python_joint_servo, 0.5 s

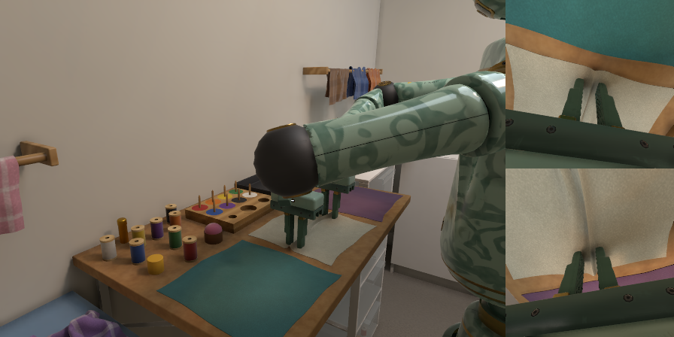R joints 94 11 -108 96 -121 86 -28, 426 -5 873, 1 -1 -100, 100 -1 1, 18. L joints 82 46 -93 114 -136 97 129, 424 192 873, 1 0 -100, 100 -2 1, 19. Torso joints 321. Base. Camera 83 809 1238, 58 -77 -26, -80 -60 -1
right.servo_j([1.647, 0.192, -1.884, 1.675, -2.107, 1.498, -0.486])
right.gripper.move(0.018)
left.servo_j([1.424, 0.811, -1.623, 1.989, -2.375, 1.692, 2.245])
left.gripper.move(0.019)
torso.move(0.321)
base.move(0.000, 0.000, 0.000)

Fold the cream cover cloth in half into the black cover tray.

right.servo_j([1.641, 0.194, -1.886, 1.671, -2.105, 1.495, -0.489])
right.gripper.move(0.037)
left.servo_j([1.421, 0.808, -1.626, 1.985, -2.374, 1.692, 2.243])
left.gripper.move(0.036)
